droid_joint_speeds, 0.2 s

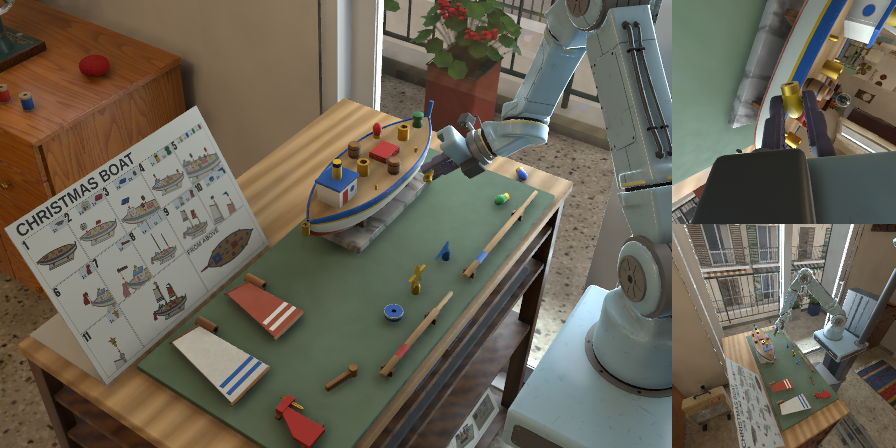R joints 41 41 5 122 -69 -53 -75, 530 -180 131, 68 42 -60, 31 58 75, 18. Torso joints 575. Base. Camera -31 942 1054, 44 -62 -65, -82 -57 0

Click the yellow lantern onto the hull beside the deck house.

[-0.22, -0.06, 0.01, 0.19, 0.97, -0.24, -1.62, 0.88, 0.000, 0.000, 0.000, 0.00]
